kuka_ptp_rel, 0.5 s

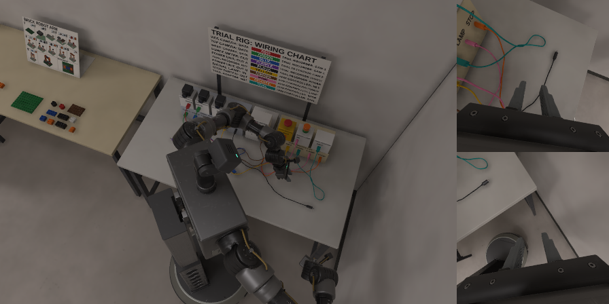R joints 59 70 -87 131 -54 -35 112, 392 -342 211, 34 16 -93, 42 -91 0, 36. L joints 51 29 -73 102 -62 -44 101, 514 105 156, 36 -27 -89, -60 -80 0, 29. Torso joints 927. Base. Camera -69 -499 1874, 18 44 -88, 92 -40 -1

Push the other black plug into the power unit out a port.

R: PTP_REL {A1 -0.08, A2 -0.03, A3 -0.02, A4 -0.11, A5 0.12, A6 -0.01, A7 -0.13}
L: PTP_REL {A1 -0.24, A2 -14.43, A3 -4.13, A4 -23.65, A5 15.79, A6 4.89, A7 -19.32}
